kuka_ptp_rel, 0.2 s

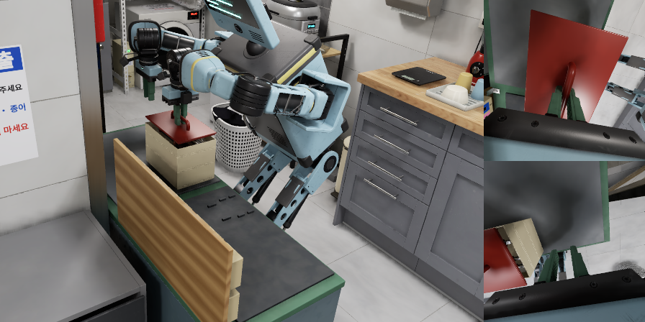R joints 132 52 -79 119 104 -103 -110, 433 -225 206, 0 0 -100, 0 -100 0, 24. L joints 140 14 -90 102 107 -91 -1, 432 -5 199, 0 0 -100, -100 -1 0, 11. Torso joints 325. Base. Camera 1186 1276 903, -54 -68 -49, -80 59 8

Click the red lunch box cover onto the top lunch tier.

L: PTP_REL {A1 -1.26, A2 0.12, A3 -0.83, A4 0.67, A5 -1.44, A6 0.97, A7 0.30}
L: GRIP(0.0)
